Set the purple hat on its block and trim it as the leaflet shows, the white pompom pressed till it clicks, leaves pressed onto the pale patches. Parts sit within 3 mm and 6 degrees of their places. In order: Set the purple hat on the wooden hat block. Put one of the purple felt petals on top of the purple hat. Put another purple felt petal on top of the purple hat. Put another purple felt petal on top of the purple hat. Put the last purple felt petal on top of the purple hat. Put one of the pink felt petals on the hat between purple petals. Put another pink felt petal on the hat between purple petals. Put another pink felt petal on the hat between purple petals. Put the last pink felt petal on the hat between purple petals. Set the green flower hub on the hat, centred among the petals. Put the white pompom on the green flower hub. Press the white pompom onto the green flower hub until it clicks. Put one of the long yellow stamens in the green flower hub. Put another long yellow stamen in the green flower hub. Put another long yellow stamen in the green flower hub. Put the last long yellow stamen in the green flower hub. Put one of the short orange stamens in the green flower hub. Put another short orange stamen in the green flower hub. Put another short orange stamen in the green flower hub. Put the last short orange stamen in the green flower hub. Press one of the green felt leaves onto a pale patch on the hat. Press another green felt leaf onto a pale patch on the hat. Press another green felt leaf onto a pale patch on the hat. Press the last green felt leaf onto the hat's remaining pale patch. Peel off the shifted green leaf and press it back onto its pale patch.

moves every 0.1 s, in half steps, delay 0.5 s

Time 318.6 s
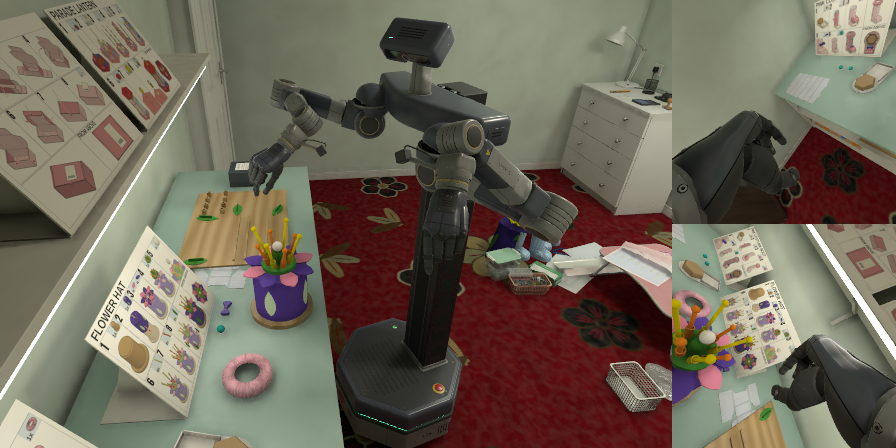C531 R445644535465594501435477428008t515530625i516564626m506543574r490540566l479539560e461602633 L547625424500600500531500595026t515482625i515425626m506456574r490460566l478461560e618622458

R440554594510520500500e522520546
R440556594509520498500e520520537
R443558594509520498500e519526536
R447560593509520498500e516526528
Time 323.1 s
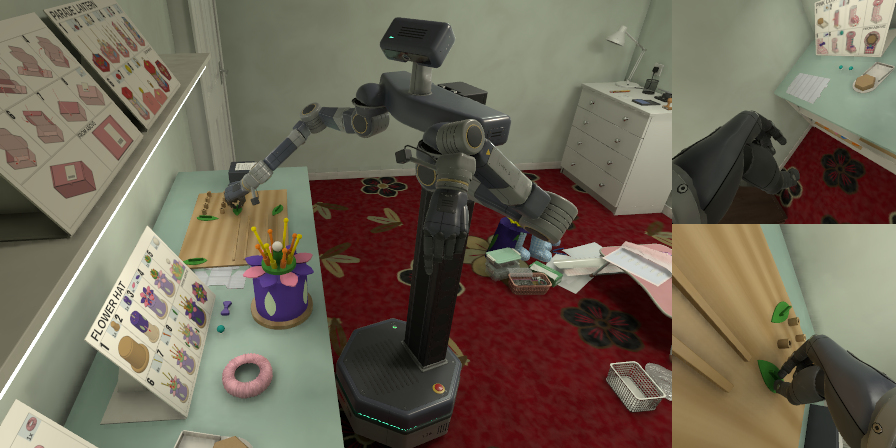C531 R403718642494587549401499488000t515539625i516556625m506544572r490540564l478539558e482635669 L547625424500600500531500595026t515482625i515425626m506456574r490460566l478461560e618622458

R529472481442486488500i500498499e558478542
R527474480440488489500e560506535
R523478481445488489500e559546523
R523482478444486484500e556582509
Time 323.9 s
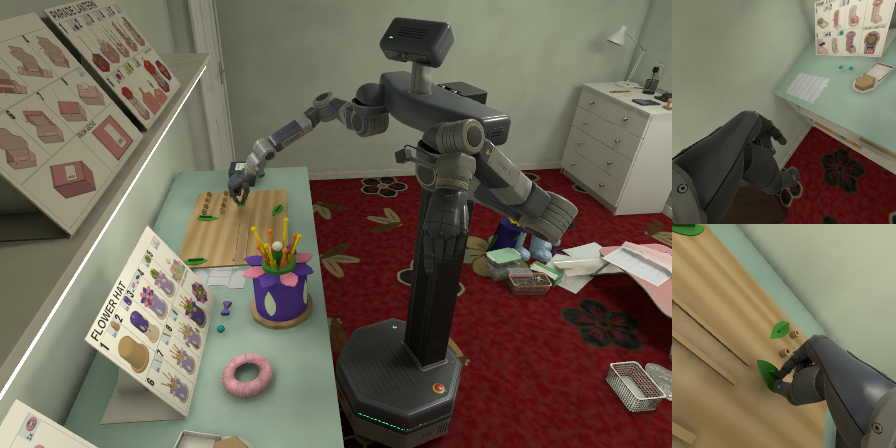C531 R409708636500600500403500477000t515539624i516556625m506544572r490540563l478539557e499632681 L548625425500600500531500595026t515482625i515425626m506456574r490460566l478461560e618622458

R529488469439484475500m500500499e480544465
R526490471445486476500e472536466
R522494476457488479500e473526470
R515496487473492487500e482514479
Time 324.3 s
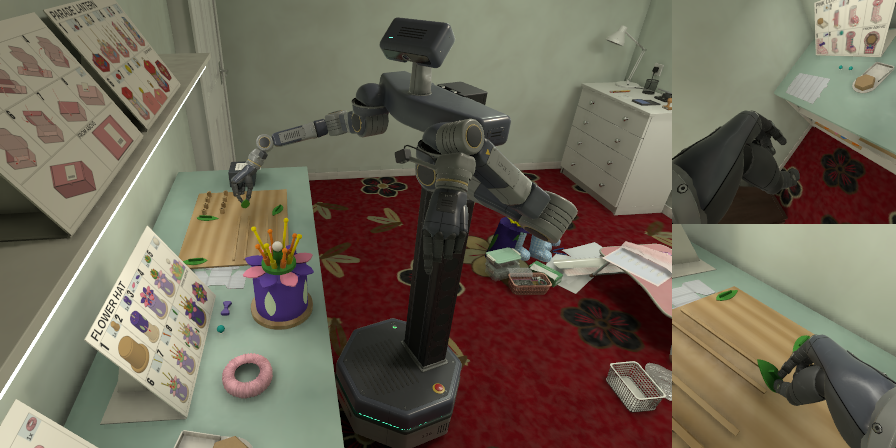C531 R415704629516588456406500466000t515539624i516556625m506544571r490540563l478539557e505650678 L547625424500600500531500595026t515482625i515425626m506456574r490460566l478461560e617622458

R506498495488498494500
hold
R503498500
hold
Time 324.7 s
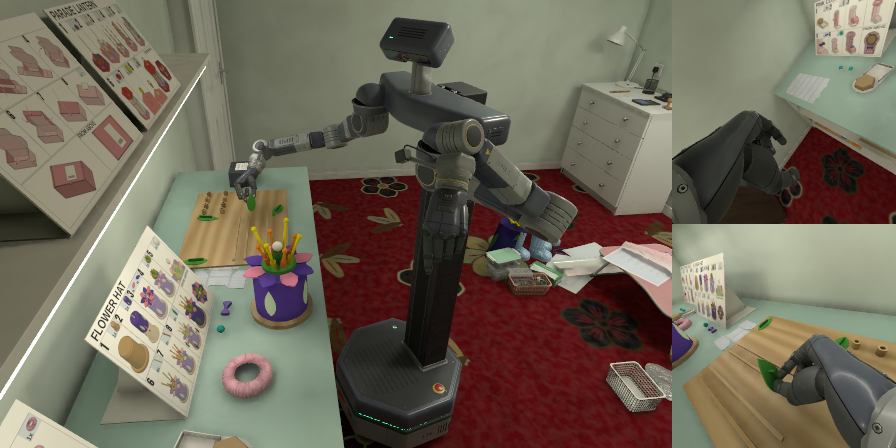C531 R422701621537558427411500455000t515539624i516556625m506544570r490541562l479539557e500658671 L547625424500600500531500595026t515482625i515425626m506456574r490460566l478461560e617622458

hold
B500499503
B498496512
B497493524
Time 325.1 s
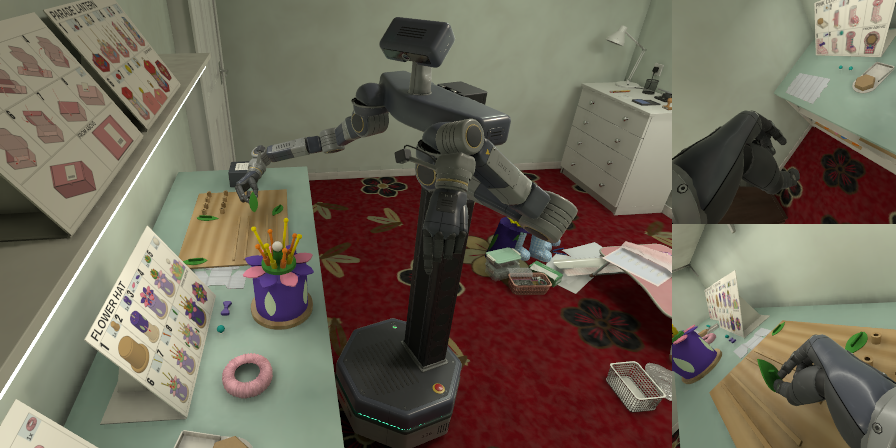C531 R423700619540549423412500453000t515539624i516556625m506544570r490541562l479539557e500659670 L547625424500600500531500595026t515482625i515425626m506456574r490460566l478461560e618622458

B496490535
B494486545
R501500502 B493483554
B493481561
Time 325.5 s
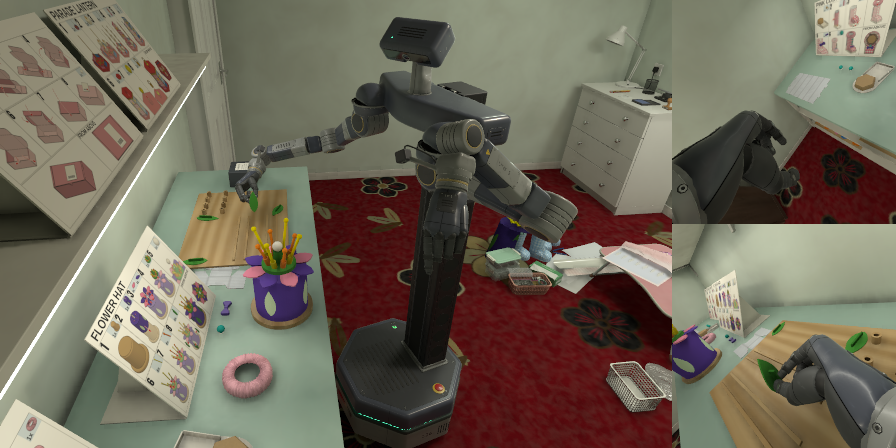C531 R423700619541550423412500453000t515539624i516555625m506544570r490541562l479539557e498659669 L548625424500600500530500595026t515482625i515425626m506456574r490460566l478461560e619622460

B492480567
B492478572
B492477575
B492477575
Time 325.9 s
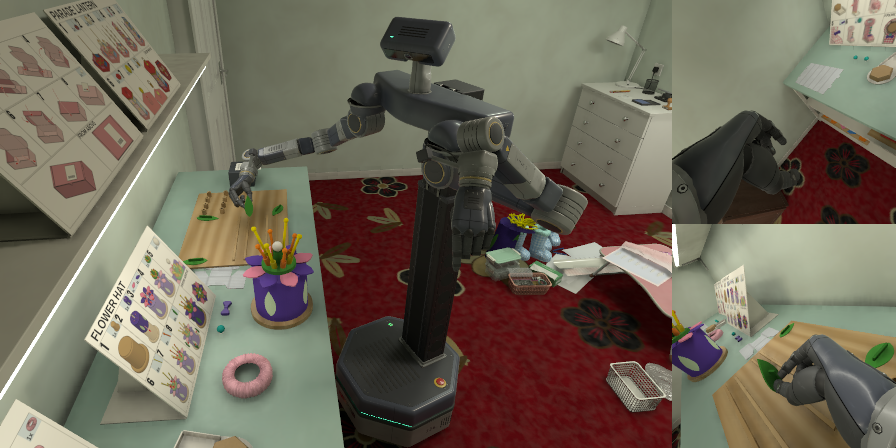C531 R419700606550550429418500442000t515539624i516555625m506544570r490541562l479539557e486659665 L567625429500600500519500598026t515482625i515425626m506456574r490460566l478461560e634622474

B491478574
B492479571
B492480566
B493482559
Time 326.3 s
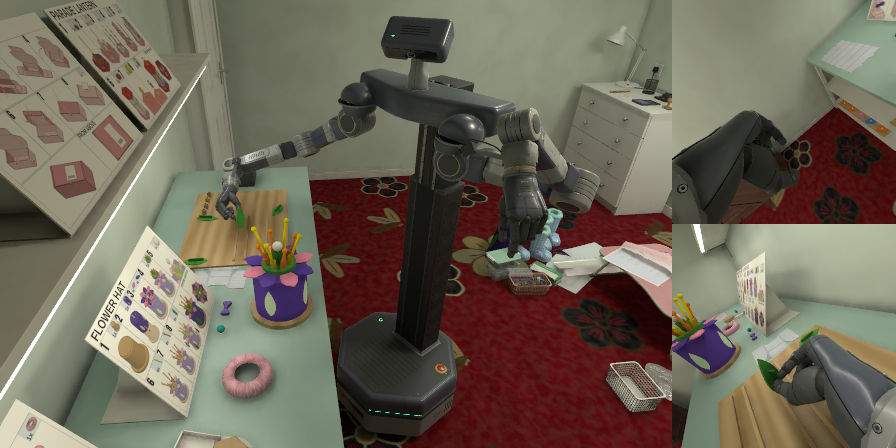C531 R414700583564550441432500426000t515539624i516555625m506544570r490541562l479539557e467659655 L597625441500600500497500600026t515482625i515425626m506456574r490460566l478461560e654622501

B494484551
B495487541
B496491531
B498495520
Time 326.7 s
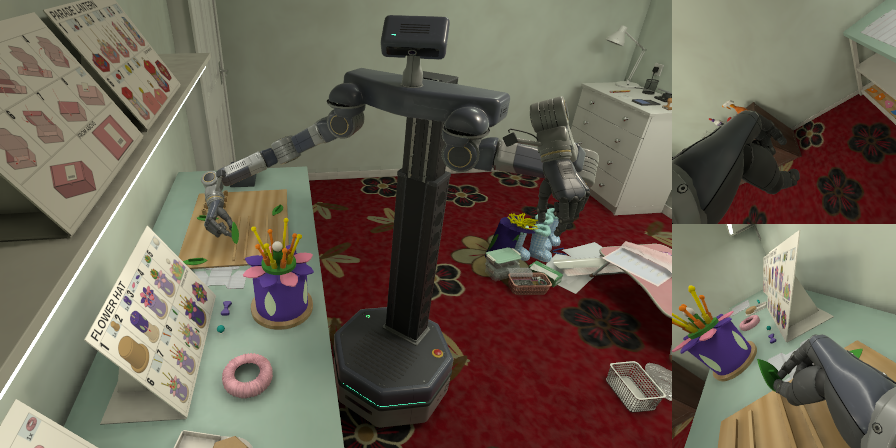C531 R415700559576550457451500413000t515539624i516555625m506544570r490541562l479539557e451659640 L625625462500600500475500597026t515482625i515425626m506456574r490460566l478461560e667622531

B499498508
hold
Rt499502500
hold
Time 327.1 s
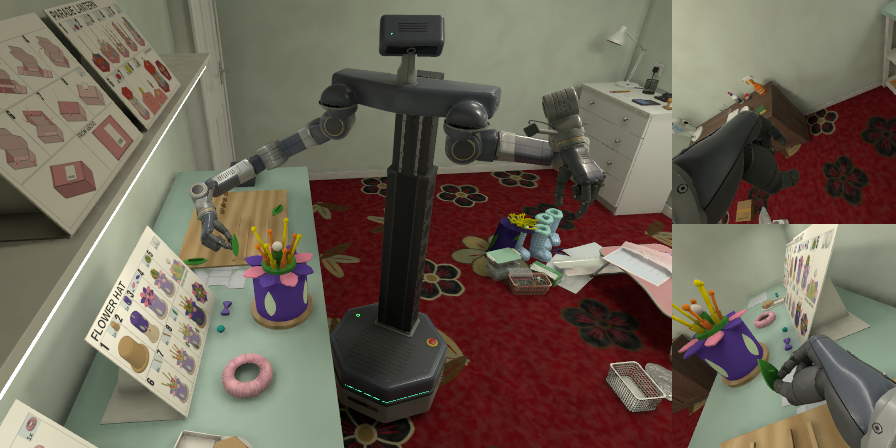C531 R418700543581550469464500407000t515539624i516555625m506544570r490541562l479539557e442659630 L640625478500600500461500592026t515482625i515425626m506456574r490460566l478461560e671622551

hold
hold
hold
Ri500498500
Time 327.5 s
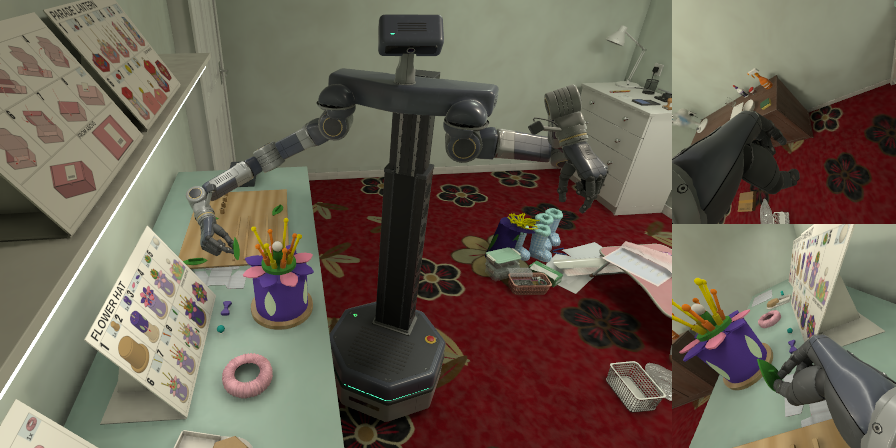C531 R419700540582550471466500406000t515539624i516555625m506544570r490541562l479539557e442659629 L643625481500600500459500591026t515482625i515425626m506456574r490460566l478461560e672622553

Ri500499500m500500501r500500501
Rl500500501
R501496502t501501500
R503476490
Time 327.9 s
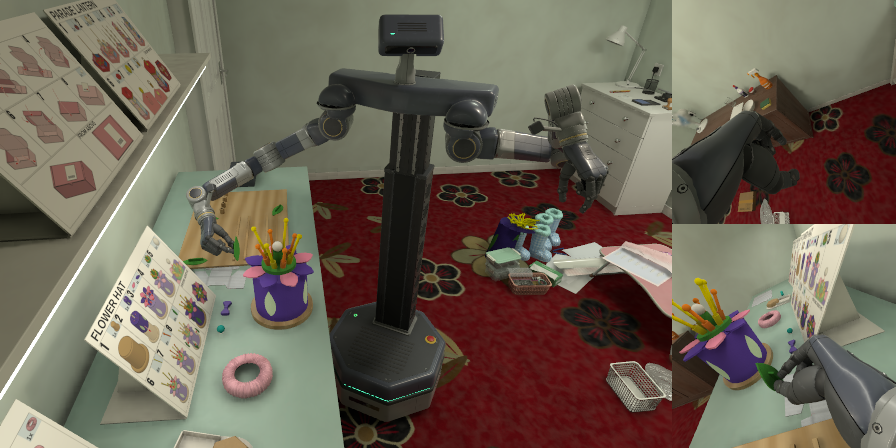C531 R419700541582550471466500406000t514539625i516555625m506544570r490541562l479539557e442659629 L643625481500600500459500591026t515482625i515425626m506456574r490460566l478461560e672622553

R505458474500498500500i500499500m500500501r500500501l500500501
R513474441
R523504409500498500500
R528530400500496500500e488504419
